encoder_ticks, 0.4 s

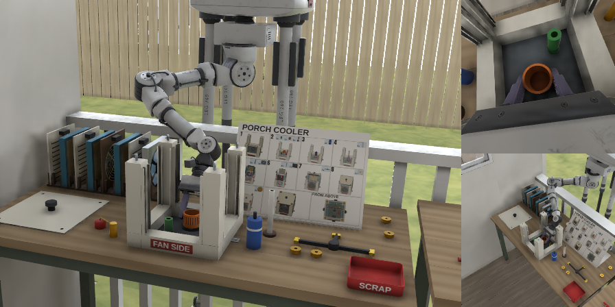R joints 50 86 -116 111 -150 57 88, 816 26 40, 67 0 -74, -1 -100 0, 51. Torso joints 671. Base. Camera 2147 493 658, -93 -25 -29, -27 96 3
2619,3029,728,3310,340,2691,3047,51,671,0,0,2048

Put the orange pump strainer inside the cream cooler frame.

2618,3020,723,3303,330,2689,3048,48,671,0,0,2048
